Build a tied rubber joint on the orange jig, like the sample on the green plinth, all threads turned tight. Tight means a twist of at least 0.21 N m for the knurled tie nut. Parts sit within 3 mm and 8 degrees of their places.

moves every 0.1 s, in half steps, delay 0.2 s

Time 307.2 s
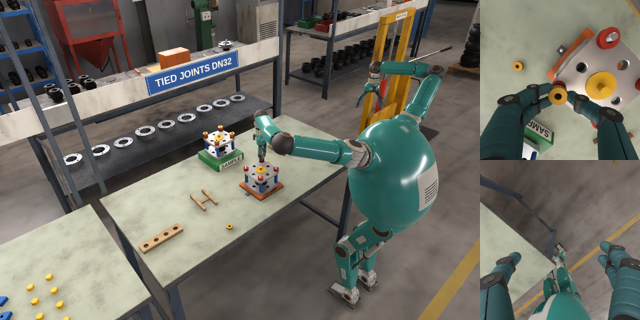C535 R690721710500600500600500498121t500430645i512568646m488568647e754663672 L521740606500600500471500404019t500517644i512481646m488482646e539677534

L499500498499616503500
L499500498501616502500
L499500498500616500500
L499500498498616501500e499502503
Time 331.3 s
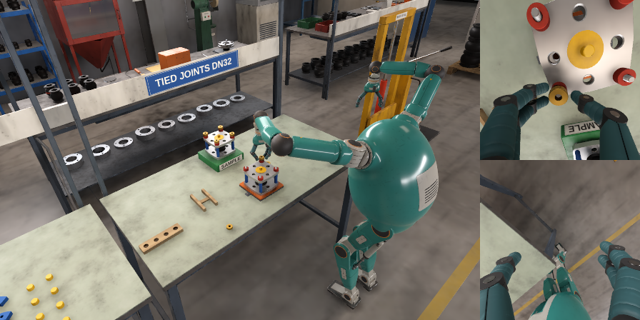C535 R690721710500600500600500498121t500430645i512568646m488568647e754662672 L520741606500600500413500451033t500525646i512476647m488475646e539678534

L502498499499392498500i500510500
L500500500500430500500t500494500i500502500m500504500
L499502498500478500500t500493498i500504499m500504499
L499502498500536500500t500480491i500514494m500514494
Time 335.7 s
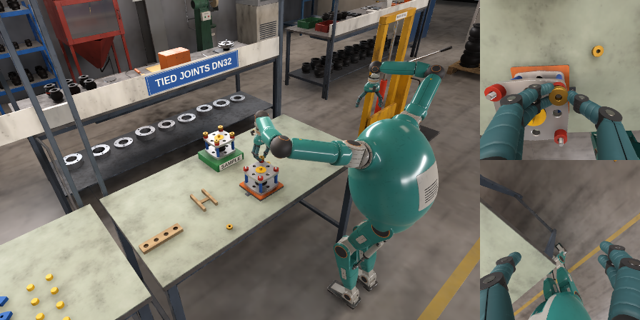C535 R690722710500600500600500498121t500430645i512568646m488568647e754662672 L521742607500600500583500556018t500518645i512483646m488482646e538681534

hold
L500500496500508500500
L500500496500516500500
L499500494500518500500
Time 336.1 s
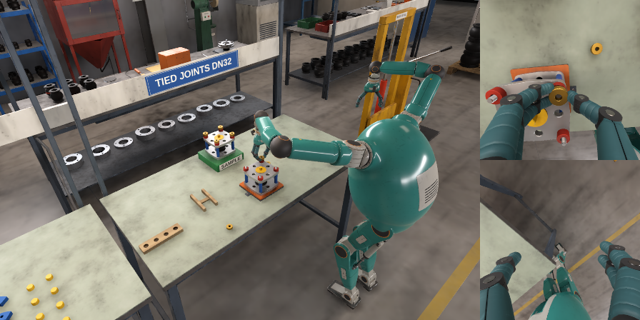C535 R690722710500600500600500498121t500430645i512568646m488568647e754662672 L521742607500600500585500552018t500518645i512483646m488482646e538681534

L499500494498518501500
L500500496498520501500
L498500497500520500500
L497500495500520500500
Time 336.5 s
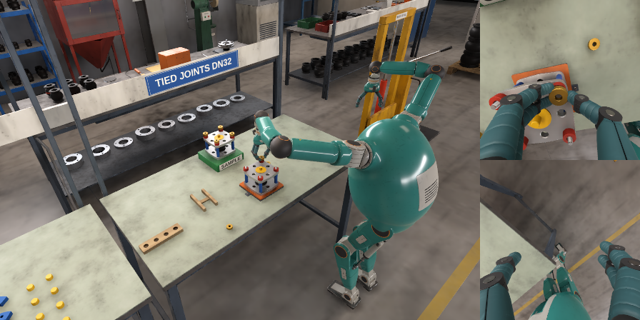C535 R690722710500600500600500498121t500430645i512568646m488568647e754662672 L521742607500600500591500541018t500518645i512483646m488482646e538681534

L499500494500518500500
L499500494500512500500
hold
hold
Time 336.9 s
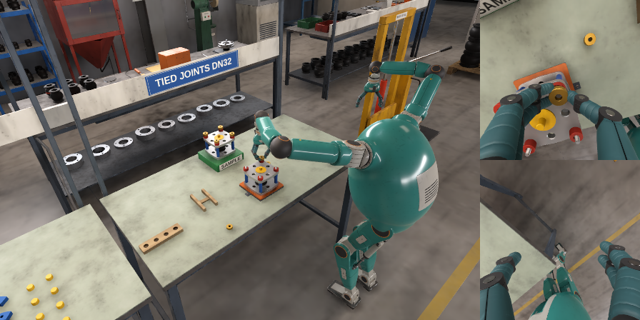C535 R690722710500600500600500498121t500430645i512568646m488568647e754662672 L521742607500600500596500529018t500518645i512483646m488482646e538681534

hold
L497500495498508501500
L497500495498516501500
L497500495500520500500
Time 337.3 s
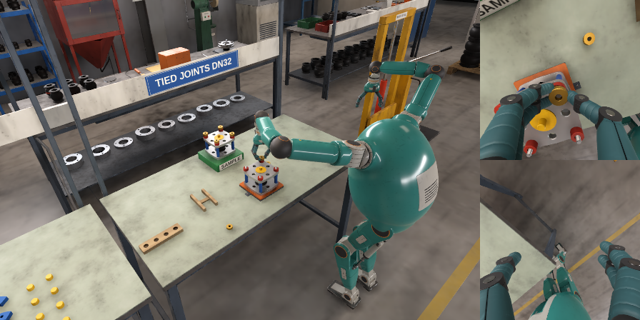C535 R690722710500600500600500498121t500430645i512568646m488568647e754662672 L521742607500600500596500527018t500518645i512483646m488482646e538681534

L497500495500520500500
L497500495500520500500
L497500495500520500500
L497500495500520500500e504492500
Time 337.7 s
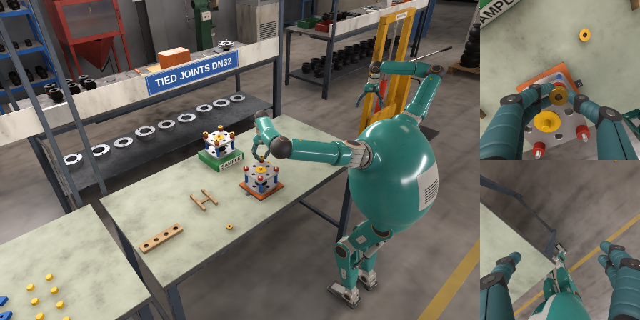C535 R690722710500600500600500498121t500430645i512568646m488568647e754662672 L521742607500600500599500514018t500518645i512483646m488482646e538682534

L497500495498520501500
L497500495498514501500
hold
hold
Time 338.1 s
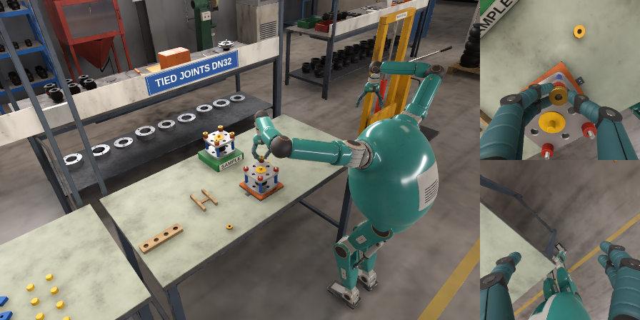C535 R690722710500600500600500498121t500430645i512568646m488568647e754662672 L521742607500600500600500502018t500518645i512483646m488482646e538681534

Lt500474487i500521491m500521491
Lt500491497i500507498m500507498
Lt500501500i500499500m500499500
Lt500502500i500498500m500498500
L498500497t500502500i500497500m500496500
Lt500503500i500496500m500495500
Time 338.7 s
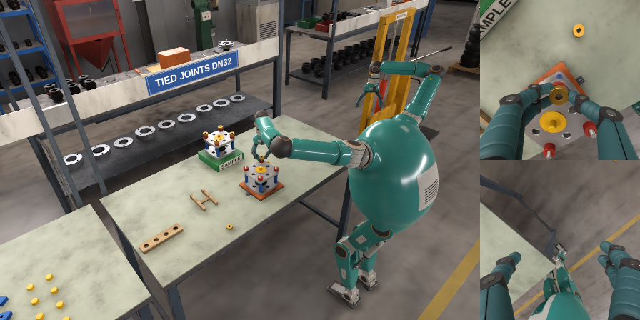C535 R690722710500600500600500498121t500430645i512568646m488568647e754662672 L521741607500600500600500500021t500520645i512482647m488482646e538681534

Lt500504500i500495500
Lt500504500
Lt500502500m500498500
Li500499500
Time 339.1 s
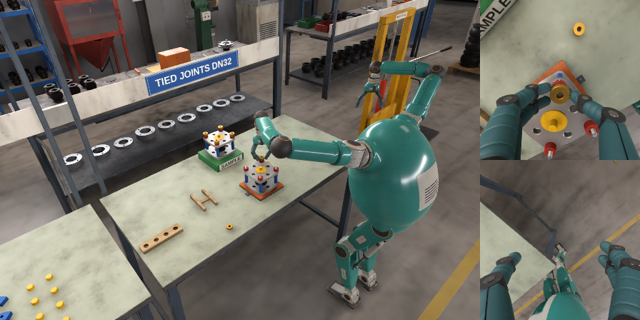C535 R690721710500600500600500498121t500430645i512568646m488568647e754662672 L521742606500600500600500500029t500523646i512478647m488477646e538681534

Lt500495500i500505500m500504500
Lt500494500i500504500
Lt500490497i500507498m500507499
Lt500497500i500503500m500502500
Lt500501500i500505500m500504500
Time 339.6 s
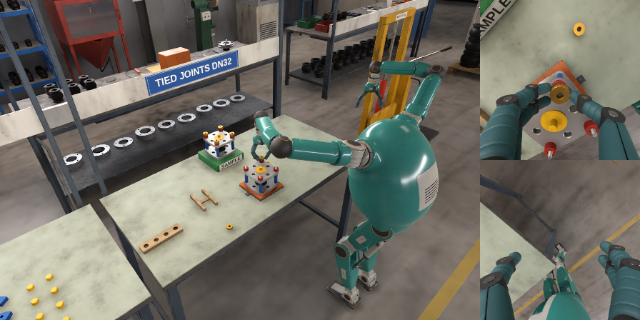C535 R690721710500600500600500498121t500430645i512568646m488568647e754662672 L521741606500600500600500500026t500522646i512479647m488479646e538681534

Li500499501m500503501
Li500499500m500504501
Lt500495499i500504499m500502500
Lt500482493i500514495m500511495
Lt500478491i500517494m500514494
Lt500477490i500519493m500516493
Lt500476489i500519493m500517493
Lt500476489i500520493
Lt500474488i500521492m500518492
Lt500471485i500524490m500521490
L500498500500502500500t500467481i500527487m500524488
L500498500500508500500
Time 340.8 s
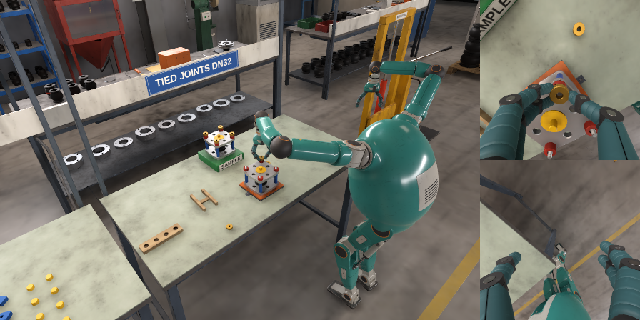C535 R690721710500600500600500498121t500430645i512568646m488568647e754662672 L521742606500600500600500500019t500519645i512482646m488485646e538681534

L500498500500514500500m500524488
L500498500500518500500t500472486i500524490m500520491
L500498500500518500500t500474487i500523490m500519491
L498498501500520500500t500471485i500526489m500521490
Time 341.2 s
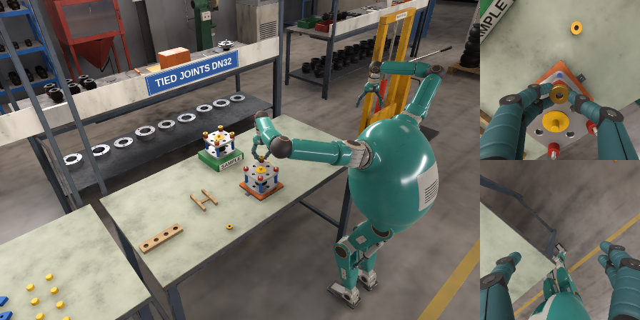C535 R690721710500600500600500498121t500430645i512568646m488568647e754662672 L521742606499600500600501493018t500519645i512482646m488485646e538681534

L498500501500520500500t500468482i500528487m500523489
L501500502500520500500
L499498503500520500500i500529486
L500498504500520500500m500520490
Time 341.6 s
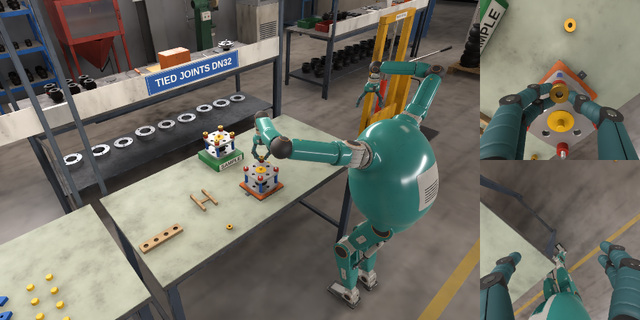C535 R690721710500600500600500498121t500430645i512568646m488568647e754662672 L521742606499600500598501480017t500519645i512481647m488487645e538681533

L502498503500518500500
L502498503502512499500
hold
hold
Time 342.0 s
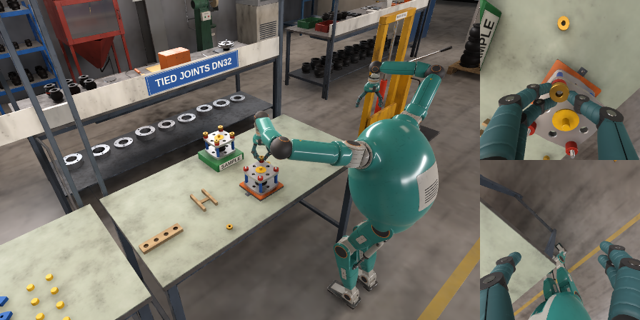C535 R690721710500600500600500498121t500430645i512568646m488568647e754662672 L521742606499600500595501467016t500518644i512481647m488489645e538681533

L501498506500510500500
L501498506500518500500t500469483i500531485m500518491
L503498505500522500500
L503498505500522500500
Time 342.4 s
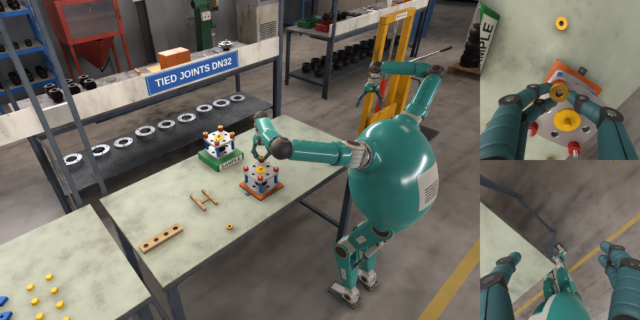C535 R690721710500600500600500498121t500430645i512568646m488568647e754662672 L520742606500600500593500463016t500518644i512481647m488489645e538681533

L503498505500520500500
L504498507500520500500i500532485m500514493
L506498510500522500500i500534483m500504498
L503500510500520500500i500536482m500493504
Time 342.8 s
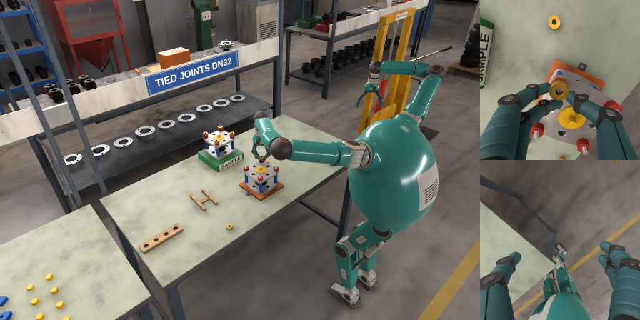C535 R690721710500600500600500498121t500430645i512568646m488568647e754662672 L520742605499600500587501451010t500516644i512479647m488500640e538682533

L503500510501514497500t500472484m500490506
Lt500473485m500488506
Lm500487507
Lt500474486i500536482m500486507
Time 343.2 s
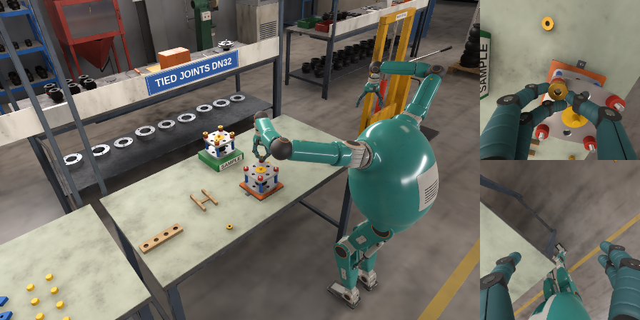C535 R690721710500600500600500498121t500430645i512568646m488568647e754662672 L520742605500600500581500442007t500515644i512478647m488504638e538682533

Lt500480490i500528488m500489506
Lt500493497i500510497m500497502
Lt500501500i500499500m500499500
Lt500502500i500498500m500498500
Lt500503500i500497500m500496501
Lt500503500i500496500m500494502
Lt500509500i500495499m500475507
Lt500508501i500498500m500466509
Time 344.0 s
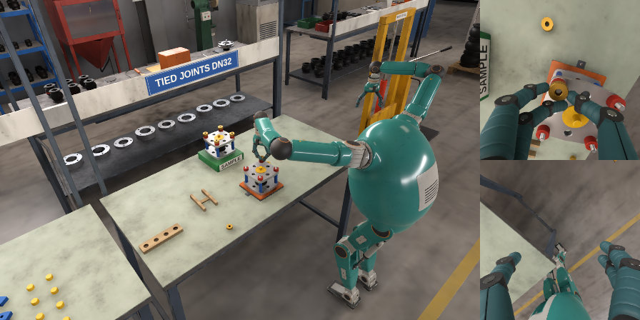C535 R690721710500600500600500498121t500430645i512568646m488568647e754662672 L520742605500600500581500441012t500519644i512475647m488504637e538682533

Lt500505501i500501500m500459510
Lt500502501i500502500m500456510
Lm500457508
Lm500486502
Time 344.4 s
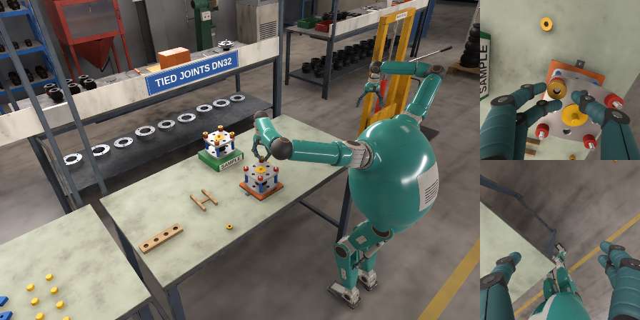C535 R690721710500600500600500498121t500430645i512568646m488568647e754662672 L521741605500600500581500441027t500526645i512472647m488493639e538682533

Lm500509500
Lm500517500
Lm500514499
Lm500508499
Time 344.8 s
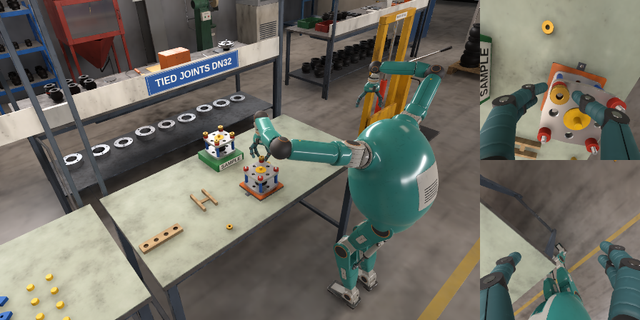C535 R690721710500600500600500498121t500430645i512568646m488568647e754662672 L521742606500600500581500441044t500527645i512474647m488459647e538682534

L500500500
hold
L500502500
L500502500
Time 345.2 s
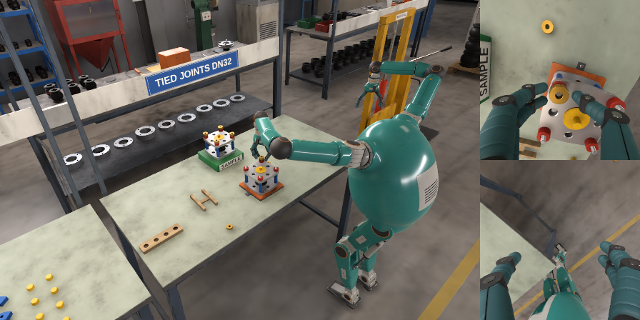C535 R690721710500600500600500498121t500430645i512568646m488568647e754662672 L521742606500600500581500441037t500527645i512474647m488473646e538682534

hold
hold
L501470502500496500500
L504444507500486500500t500502500i500498500m500498500
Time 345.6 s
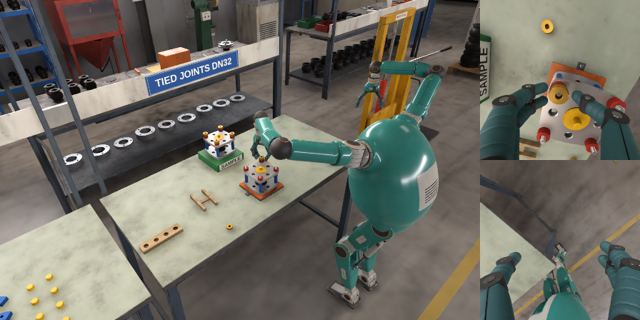C535 R690721710500600500600500498121t500430645i512568646m488568647e754662672 L521742606500600500581500441036t500527645i512474647m488474646e538682533

L510454522500456500500
L517480534500426500500e500488532
L519498542500412500500e495490537
L520506544500410500500e495494537
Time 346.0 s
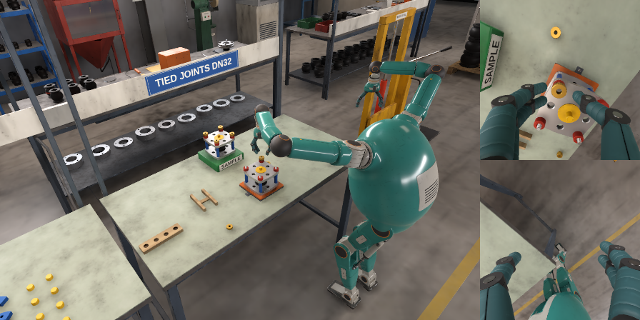C535 R690721710500600500600500498121t500430645i512568646m488568647e754662672 L522734609500600500592500461039t500528645i512472647m488472646e538680535

L522514543499410498500e496500539
L521514541499408498500e498498538
L521522541500408500500
L521536541500408500500
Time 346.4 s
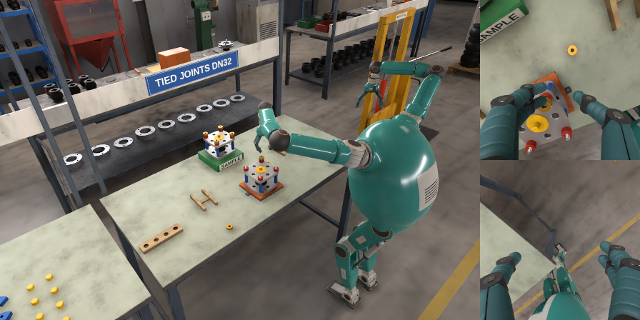C535 R690722710500600500600500498121t500430645i512568646m488568647e754663672 L527735619500600500596500526040t500529645i512472647m488472646e538679544

L521552541502408499500
L521564541502408499500
L521568541500408500500e499518544
L521568541499408498500e502516549
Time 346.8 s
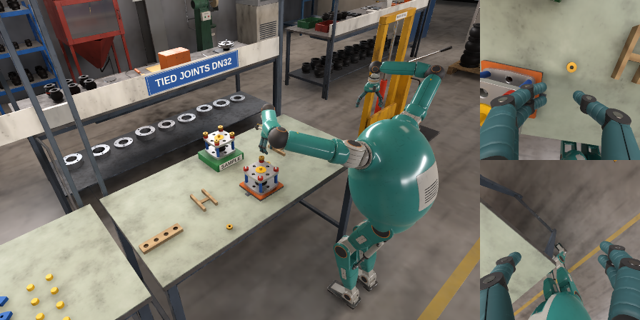C535 R690721710500600500600500498121t500430645i512568646m488568647e754663672 L531744628500600500558500581040t500529645i512472647m488472646e537681552

L520564539502414499500
L517560534500424500500
L512544525500442500500
L510526517502462499500
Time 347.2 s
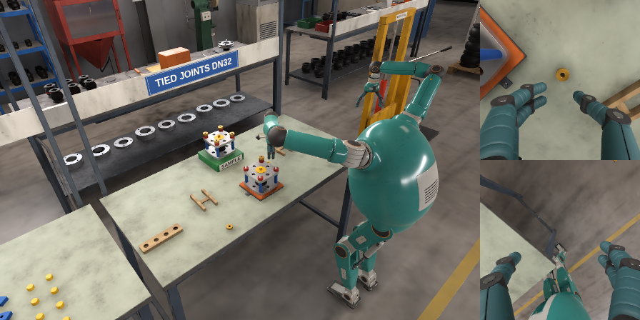C535 R690721710500600500600500498121t500430645i512568646m488568647e754663672 L535758636500600500497500600040t500529645i512472647m488472646e537685562

L504514507500480500500
L501506502
L501502502500498500500
hold
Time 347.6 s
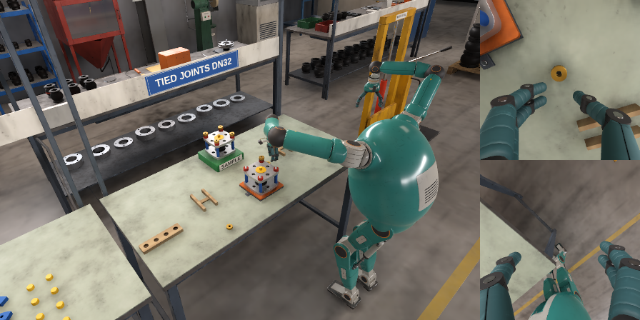C535 R690721710500600500600500498121t500430645i512568646m488568647e754663672 L537764639500600500472500596040t500529645i512472647m488472646e538688567

hold
hold
L485512494
L471524489
L469530490
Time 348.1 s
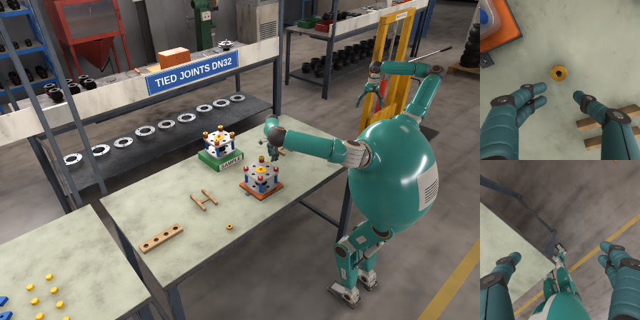C535 R690721710500600500600500498121t500430645i512568646m488568647e754663672 L537764639500600500472500596040t500529645i512472647m488472646e538688567

L477530492
L489528497
L496522497
L500512500
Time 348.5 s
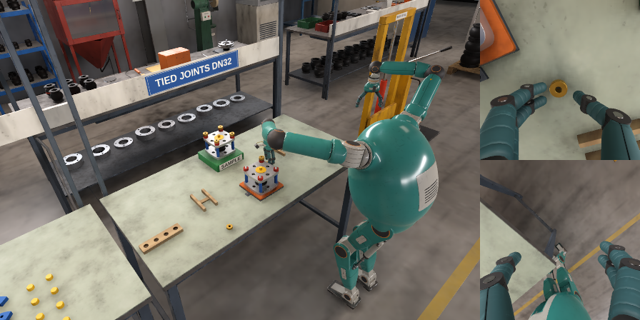C535 R690721710500600500600500498121t500430645i512568646m488568647e754663672 L531770638500600500472500596040t500529645i512472647m488472646e537691566

L500504500
Lt500496500i500505500m500504500
Lt500489500i500511500m500511500
Lt500491498i500507499m500506499
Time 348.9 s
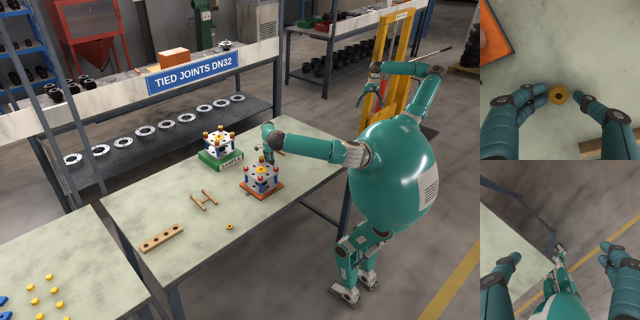C535 R690721710500600500600500498121t500430645i512568646m488568647e754663672 L531772637500600500472500596040t500529645i512472647m488472646e537693566

Lt500480492i500517495m500516495
Lt500469484i500525490m500524490
Lt500469483i500527489m500526489
Lt500471485m500524490
